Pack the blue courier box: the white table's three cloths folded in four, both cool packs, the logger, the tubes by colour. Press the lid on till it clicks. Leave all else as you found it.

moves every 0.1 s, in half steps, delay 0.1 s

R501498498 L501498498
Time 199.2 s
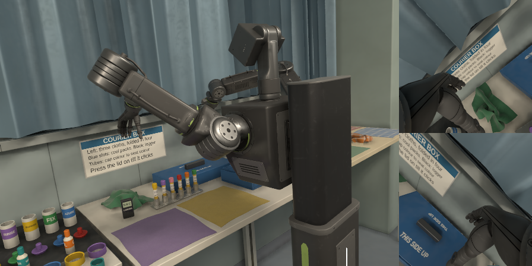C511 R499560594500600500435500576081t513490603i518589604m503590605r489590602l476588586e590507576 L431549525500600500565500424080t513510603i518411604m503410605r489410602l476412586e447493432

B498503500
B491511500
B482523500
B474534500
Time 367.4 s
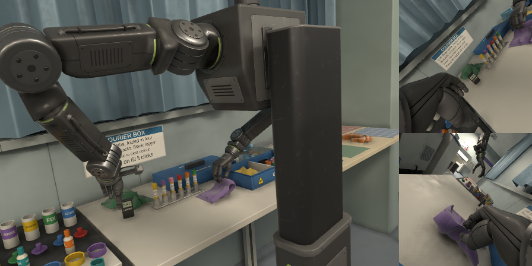C511 R513607538483598488422479442000t513536602i517550605m503549604r490545603l477546592e594523551 L432583451496598517527517405045t512490604i518432605m503432605r489431602l477429592e428486375

R535460525505500494500
R537464526503500495500
R538466530503500495500
R541468531503500495500
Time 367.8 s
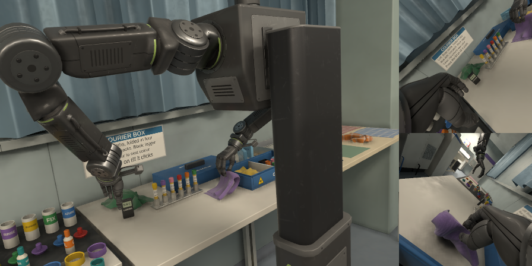C511 R519601543486599490421483441000t513536602i517550605m503549604r490544603l477546592e599517552 L432583451496598517527517405045t512490604i518432605m503432605r489431602l477429592e428486375

R542470535
R544474535503498497500
R545480537
R547486536501500498500e521476500
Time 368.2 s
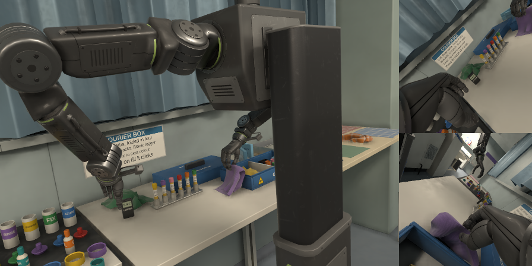C511 R525597548488599491421485441000t513536602i517550605m503549604r490544603l477546592e604513552 L432583451496598517527517405045t512490604i518432605m503432605r489431602l477429592e428486375

R547492536501500498500
R547496538501500498500
R547498538501500498500
R549500537503500497500
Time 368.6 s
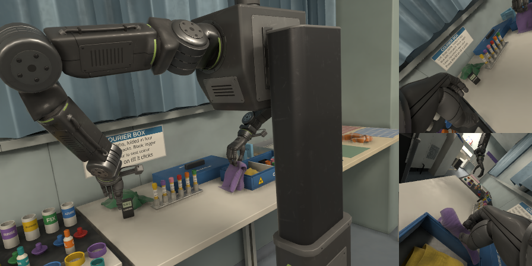C511 R532596554489599492421487440000t513536602i517550605m503549604r490545603l477546592e607510552 L432583451496598517527517405045t512490604i518432605m503432605r489431602l477429592e428486376

R549500537
R547500538503500497500
R547500538
R547500538503500495500
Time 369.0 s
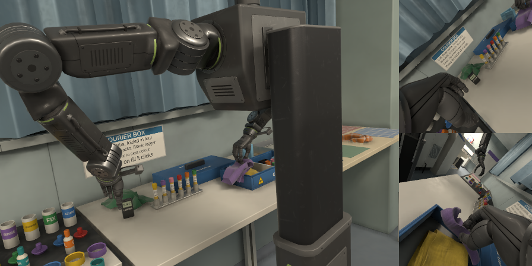C511 R540596560491599493421488440000t513536602i517550605m503549604r490545603l477546592e609508551 L432583451496598517527517405045t512490604i518432605m503432605r489431602l477429592e428486376

R547504538
R547508538503500495500
R547514538
R545518537503500497500
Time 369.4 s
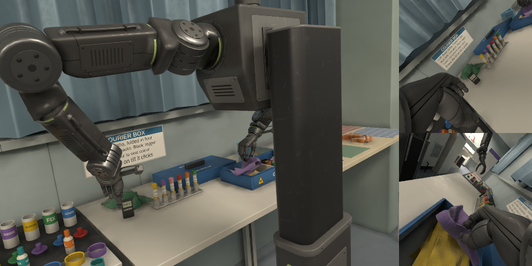C511 R547597567493600494420491440000t513536602i517550605m503549604r490545603l477546592e610508550 L432583451496598517527517405045t512490604i518432605m503432605r489431602l477429592e428486376

R542524533503500497500
R537528531503500497500
R530534524503500495500
R527538519e480518504
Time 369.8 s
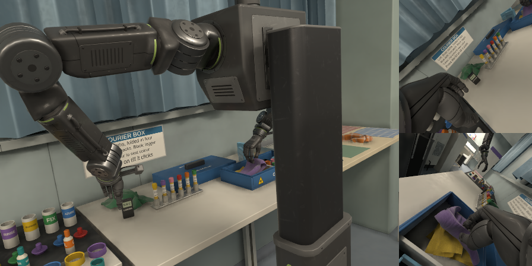C511 R553601572494600495420493440000t513536602i517550605m503549604r490545603l477546592e609510550 L432583451496598517527517405045t512490604i518432605m503432605r489431602l477429592e428486376

R521536513503500497500
R513530509
hold
hold
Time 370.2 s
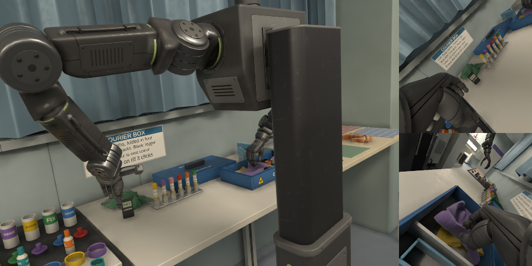C511 R555607574496600497420494440000t513536602i517550605m503549604r490545603l477546592e607513550 L432583451496598517527517405045t512490604i518432605m503432605r489431602l477429592e428486376

R502502499
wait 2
R502502499
R502504499
R502506499501500498500
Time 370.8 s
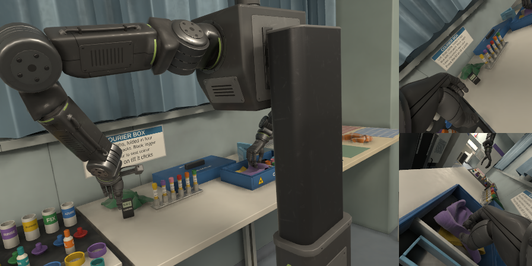C511 R555607574496600497420495440000t513536602i517550605m503549604r490545603l477546592e606513550 L432583451496598517527517405045t512490604i518432605m503432605r489431602l477429592e428486376

R502508499
R502510501
R502510501501500498500
R502510501i500488496
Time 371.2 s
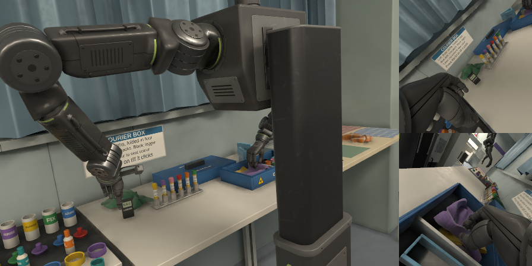C511 R556609574497600497420496440000t513536602i517550605m503549604r490545603l477546592e605514550 L432583451496598517527517405045t512490604i518432605m503432605r489431602l477429592e428486376

hold
R502504499
Rm500495498
Rt501514494l500499500
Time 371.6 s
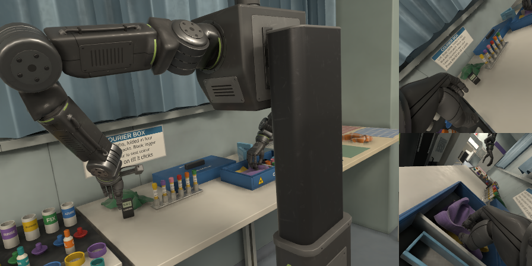C511 R556610575497600498420497440000t514536602i519549605m503549604r490545603l476545592e605515550 L432583451496598517527517405045t512490604i518432605m503432605r489431602l477429592e428486376

hold
Rr500499500
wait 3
R499500498
hold
hold
R499500498502500499500t501513495i498489496
R499498496503500497500t501512495i498490496m501496498
R499496496t500507497i499492497m501497499r500501499l500502500
R499494496503502497500t500498500i500498499m500501500r500505500l500506500
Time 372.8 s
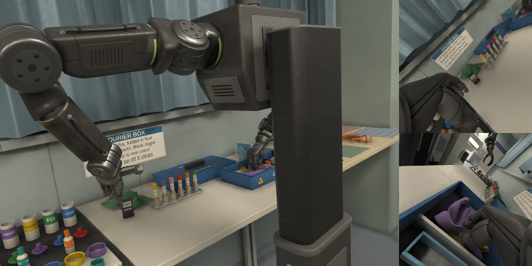C511 R555610574498600498420498440000t513536602i517549606m504549605r489544603l476545592e605514551 L432583451496598517527517405045t512490604i518432605m503432605r489431602l477429592e428486376

R499492496503502497500t499491502i500503500m500504501r500507499l500509500
R499488496t499491502i500503500r500507500l500506500
R501482498t499489501i500507500m500506500r500508500l500507500
R501474498502502499500t500496501i500502500m500502500r500503500l500503500
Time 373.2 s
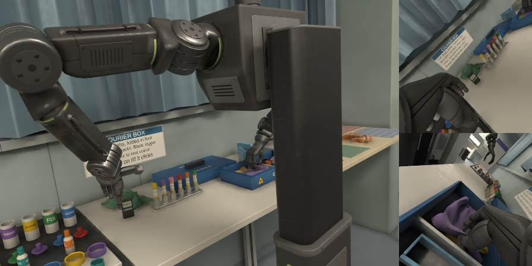C511 R555609574500600500420500440012t512528604i517552605m504552605r489552602l476553592e606513551 L432583451496598517527517405045t512490604i518432605m503432605r489431602l477429592e428486376

R502462499502504499500t500495500i500505500m500505500r500505500l501506500
R502452499500506500500t500498500i500503500m500502500r500503500l501503500
R501448498500510500500t500496500i500504500m500504500r500504500l500504500
R498452494500512500500t500498500m500502500l500502500
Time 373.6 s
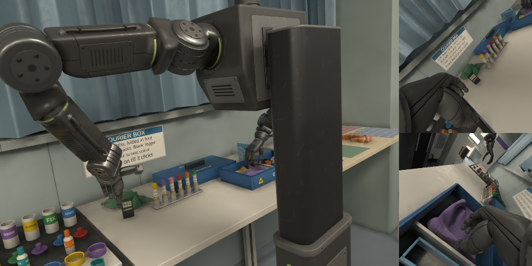C511 R555603574500600501418501442022t512522604i517557605m504557605r489557602l477559592e610508550 L432583451496598517527517405045t512490604i518432605m503432605r489431602l477429592e428486376

R492456488500514500500t500497500i500502500m500502500r500502500l500502500
R486458481500514500500i500502500m500502500r500502500l500502500
R480460475500516500500
R474462468500518500500t501498500r500502500
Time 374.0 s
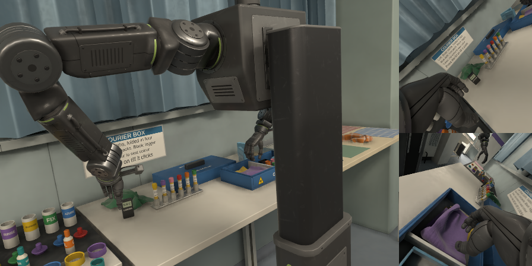C511 R554596573501600501414501448027t512519604i517560605m504560605r489560602l477562592e614503549 L432583451496598517527517405045t512490604i518432605m503432605r489431602l477429592e428486376

R467466462501520502500i500501500m500501500r500501500l500501500
R464470457499522502500
R464476457499522502500
R467480462498520501500
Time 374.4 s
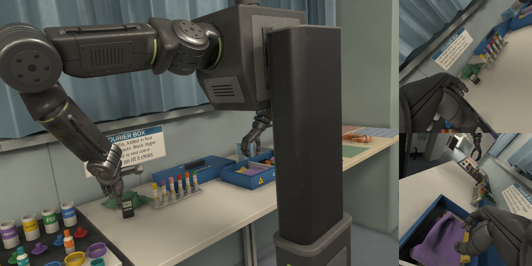C511 R549591567500600501409501458030t513518604i517561605m504561605r489561602l477563592e617500548 L432583451496598517527517405045t512490604i518432605m503432605r489431602l477429592e428486376

R477486472
R487492483
hold
hold
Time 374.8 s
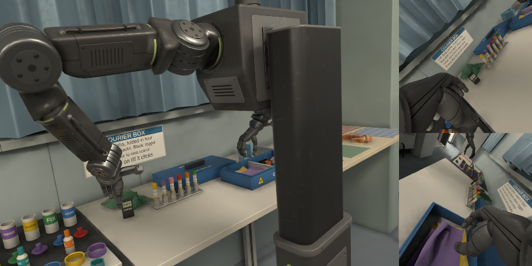C511 R545589563500600500407501465030t513518604i517561605m504561605r489561602l477563592e617499548 L432583451496598517527517405045t512490604i518432605m503432605r489431602l477429592e428486376

hold
hold
R498502499t500501500i500499500m500499500
R491506499t500502500i500498500m500498500r500498500l500498500
R482514497t500506499i500497499
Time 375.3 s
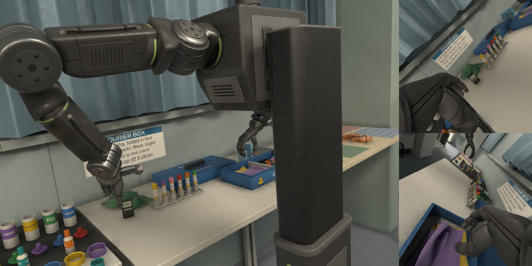C511 R545590563500600500406500465028t513519604i517560605m504560605r489561602l477562592e617500548 L432583451496598517527517405045t512490604i518432605m503432605r489431602l477429592e428486376

R474520497t500502500i500498500m500498500r500498500l500498500
R472526496t500503500r500498500l500498500
R470530497t500508498i500496499m500498499r500497500l500497500e471524513
R472532496t500499500i500499500m499500500e469522514
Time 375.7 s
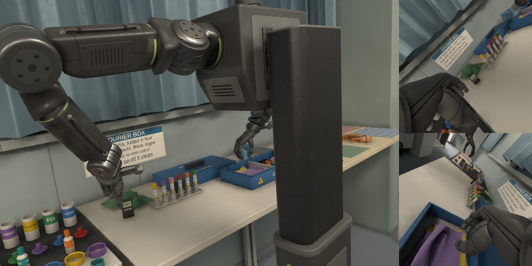C511 R541593563500600500406500465021t513524604i517557605m504558605r489558602l477559592e614503550 L432583451496598517527517405045t512490604i518432605m503432605r489431602l477429592e428486376

R475534495t500503500i500498500m500498500r500497500l500497500
R480534496t500498502i500501501
R488536495t500500501m501500500r500497500l500497500
R493542496t500507498i500496499m500498499l500498500
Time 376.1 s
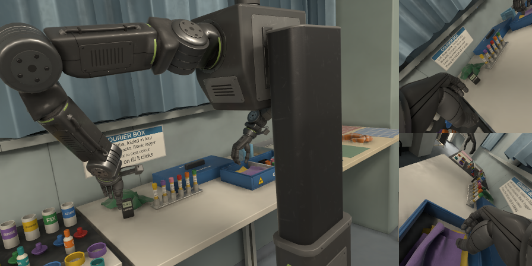C511 R537599562500600500407500464020t513524605i517557605m504556605r489554602l477556592e609507551 L432583451496598517527517405045t512490604i518432605m503432605r489431602l477429592e428486375

R497546497t500503500i500495500m500496500r500498500l500498500
R497548497t500504499i500498500m500499500
R499546496t500498501m500500501
R501534496t500501500i500499500m499500500
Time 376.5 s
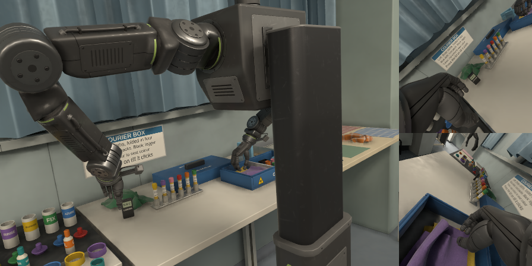C511 R536606562500600500407500465013t513529604i517553605m504554605r489552602l477554592e606512551 L432583451496598517527517405045t512490604i518432605m503432605r489431602l477429592e428486375

R506524492t500508498i500495499m500497500
R516514483t500501500i500499500m500499500
R525508472t500497501m500498500
R531504465m500499500
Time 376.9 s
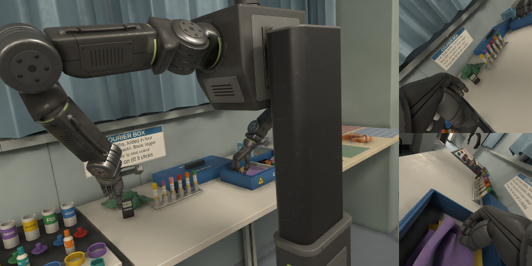C511 R538609560500600500407500465009t513530604i517551605m503553605r489552602l477554592e606513550 L432583451496598517527517405045t512490604i518432605m503432605r489431602l477429592e428486375

R534502462
R534500460
R534498460
R533498463
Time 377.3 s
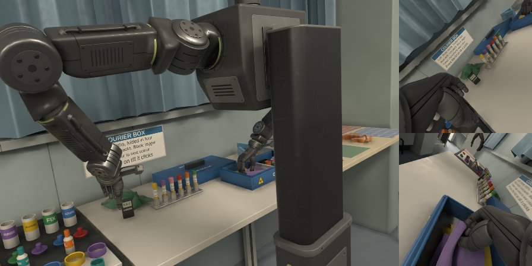C511 R543610554500600500406500465012t513528605i517552605m503552605r489552602l477554592e611511548 L432583451496598517527517405045t512490604i518432605m503432605r489431602l477429592e428486375

R528494468t500499500
R522484477501502502500
R514474485501504502500t500498500i500501500m500501500r500501500l500501500
R510464491500506500500
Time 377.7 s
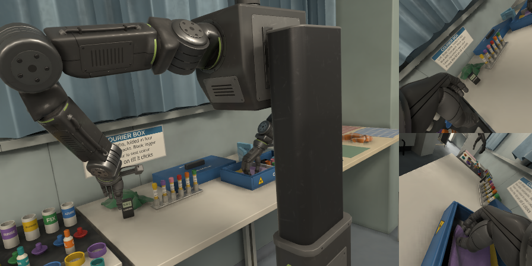C511 R546608550500600501406500465013t513526605i517552605m503552605r489553602l477554592e614509547 L432583451496598517527517405045t512490604i518432605m503432605r489431602l477429592e428486375

R505456494500508500500t500498500i500502500m500502500r500502500l500502500
R501454496500508500500
R498456499500510500500t500498500i500502500m500503500r500502500l500502500
R494456500500510500500i500502500m500502500
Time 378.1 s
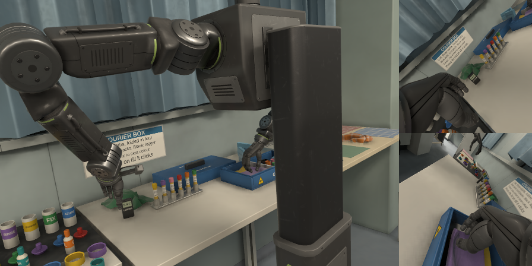C511 R547601549500600501405500469017t513524605i517554605m503554605r489555602l476556592e617503547 L432583451496598517527517405045t512490604i518432605m503432605r489431602l477429592e428486375

R490458501498510501500t500498500i500502500m500502500r500502500l500502500
R486458502500510500500t500498500i500502500m500502500r500502500l500502500
R484460501500512500500t500498500i500502500m500502500r500502500l500503500
R480460504500512500500t500497500i500503500m500503500r500503500l500503500
